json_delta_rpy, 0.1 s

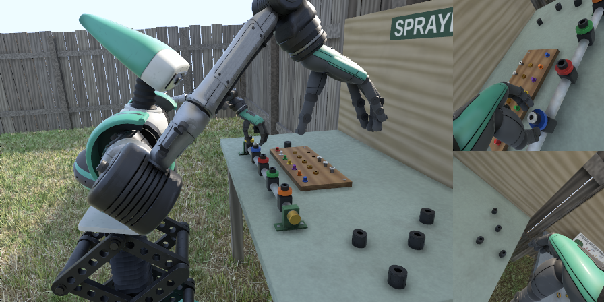R 452 -398 356, 1 0 -100, 100 0 1, 96, tips 15 -12 123, 21 106 124, 4 106 125, -13 107 122, -28 104 102. L 458 338 118, 4 1 -100, -85 53 -2, 38, tips 15 -20 124, 24 -74 125, 7 -74 126, -10 -40 64, -22 -39 59. Base. Camera 217 -891 485, 9 95 -31, 99 -11 -5

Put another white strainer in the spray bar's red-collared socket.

{"left": {"position": {"x": 0.4, "y": -0.3, "z": 6.1}, "grip": 0.41}}
